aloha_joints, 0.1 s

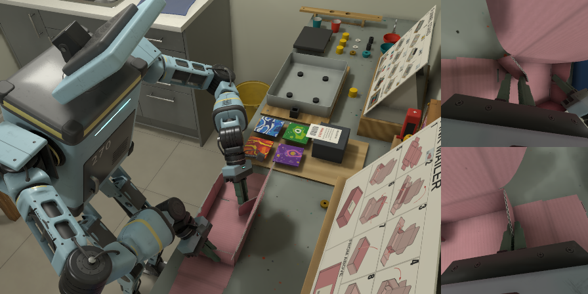R joints 100 31 -113 115 -154 73 -78, 496 -111 25, 63 3 -78, 4 -100 0, 2. L joints 73 44 -71 112 -126 54 -119, 497 96 53, 36 -49 -79, -17 -87 46, 16. Torso joints 446. Base. Camera 836 -634 1085, -35 63 -70, 91 42 -7
[1.268, 0.759, -1.236, 1.951, -2.203, 0.948, -2.072, 0.15, 1.741, 0.541, -1.970, 2.011, -2.695, 1.271, -1.355, 0.02, 0.446, 0.000, 0.000, 0.000]

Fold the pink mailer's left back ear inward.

[1.290, 0.669, -1.245, 1.883, -2.266, 0.974, -2.050, 0.15, 1.739, 0.537, -1.971, 2.005, -2.697, 1.274, -1.351, 0.00, 0.446, 0.000, 0.000, 0.000]
